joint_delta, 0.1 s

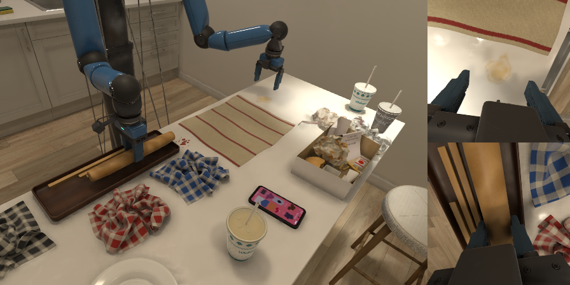R joints 13 6 101 0 -107 -102, 460 -300 974, 0 0 -100, 100 -1 0, 39. L joints 22 15 97 0 -112 -112, 487 379 1017, 0 0 -100, -100 1 0, 94. Torso joints 832. Base. Camera 1044 -642 1560, -49 61 -63, 73 68 9

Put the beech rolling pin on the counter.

R481505533500461519490 B500500500
